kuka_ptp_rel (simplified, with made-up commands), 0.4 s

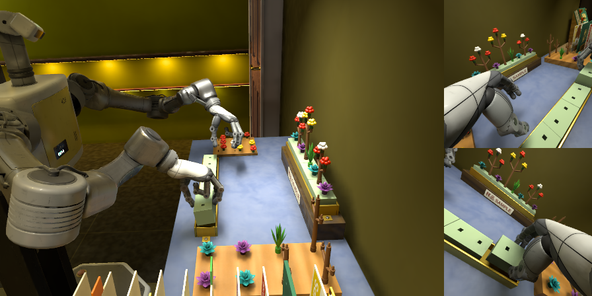R joints 71 65 -87 140 27 -81 101, 567 -168 78, 15 0 -99, 99 -1 15, 46, tips 13 18 134, 26 81 136, 7 81 135, -11 46 60. L joints 41 51 -31 120 64 -66 45, 630 141 112, -9 -41 -91, -92 39 -9, 62, tips 12 -12 134, 25 -89 136, 7 -90 135, -11 -44 71. Torso joints 629. Base. Camera 640 -918 586, -2 91 -42, 100 0 -5

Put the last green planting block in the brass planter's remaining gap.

R: PTP_REL {A1 -0.12, A2 -1.05, A3 -0.10, A4 -0.47, A5 -0.27, A6 -0.50, A7 0.28}
R: GRIP(31.6)
L: GRIP(61.9)
